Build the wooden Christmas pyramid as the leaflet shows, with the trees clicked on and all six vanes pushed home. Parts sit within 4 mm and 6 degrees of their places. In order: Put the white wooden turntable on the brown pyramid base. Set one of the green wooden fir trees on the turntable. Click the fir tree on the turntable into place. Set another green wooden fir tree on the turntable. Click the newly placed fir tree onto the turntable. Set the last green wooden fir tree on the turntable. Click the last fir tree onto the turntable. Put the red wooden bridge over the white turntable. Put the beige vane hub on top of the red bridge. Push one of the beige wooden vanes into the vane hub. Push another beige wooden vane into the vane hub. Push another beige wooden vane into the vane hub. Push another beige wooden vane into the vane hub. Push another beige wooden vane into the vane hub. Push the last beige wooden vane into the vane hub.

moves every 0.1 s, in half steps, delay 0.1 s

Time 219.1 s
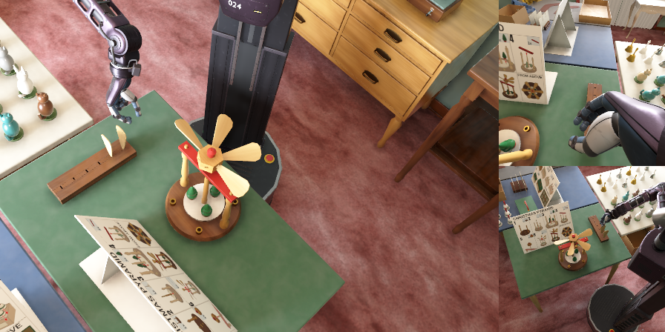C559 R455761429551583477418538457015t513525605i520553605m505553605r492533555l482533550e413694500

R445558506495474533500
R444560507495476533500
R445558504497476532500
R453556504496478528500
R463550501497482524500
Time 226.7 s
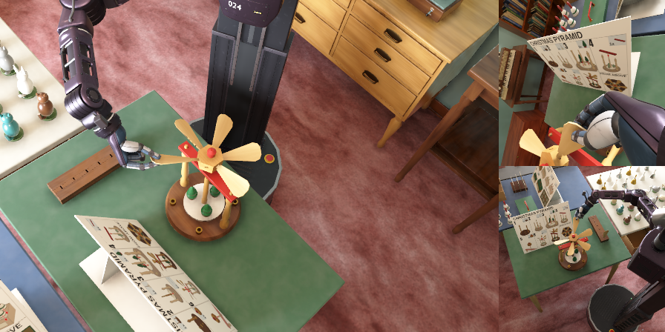C559 R475743388598518496483580442000t513533604i520545605m505544605r491536547l482535543e427707470

hold
hold
hold
R502498499
R495496497
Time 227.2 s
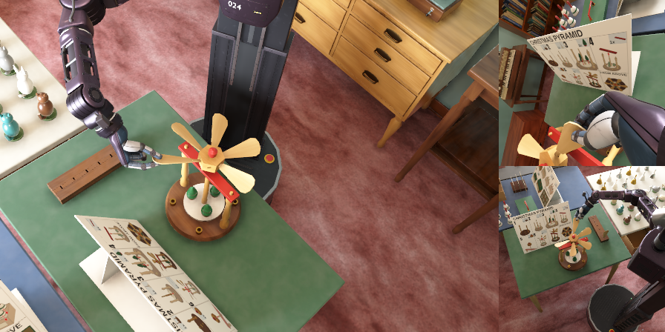C559 R476744388598518496483580442000t513533604i520545605m505544605r491536547l482535543e427707470

R488492495
R491494497
R496496499
hold
hold
hold
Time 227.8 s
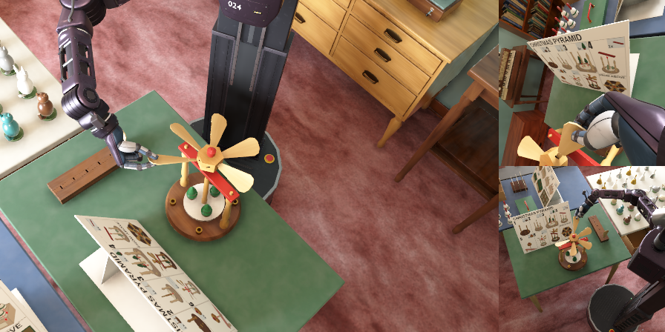C559 R474743387598518496483580442000t513533604i520545605m505544605r491536547l482535543e427707470

R505500496498494501500
R506500492496490501500
R508500485496486499500
R508498485496484499500
R508498485496484499500
R507498489496488499500
